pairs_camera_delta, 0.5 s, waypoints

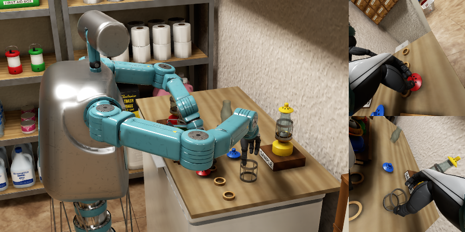R 266 143 1634, 2 90 44, 48 -39 78, 70, tips 15 4 124, 22 89 126, 4 88 126. L 105 179 1681, 2 90 44, -63 -33 70, 16, tips 15 -31 124, 21 -62 125, 4 -63 125. Base. Camera 957, -2 -90 -44

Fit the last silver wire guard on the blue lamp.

R: grip=-1 thumb thumb_x=+0 thumb_y=+0 thumb_z=+0 index index_x=+0 index_y=+0 index_z=+0 middle middle_x=+0 middle_y=+0 middle_z=+0 | L: position x=+0 y=+4 z=+2 rotation rx=+0.0 ry=+0.0 rz=+0.0 grip=-8 thumb thumb_x=+0 thumb_y=+0 thumb_z=+0 index index_x=+0 index_y=+2 index_z=+0 middle middle_x=+0 middle_y=+9 middle_z=+0
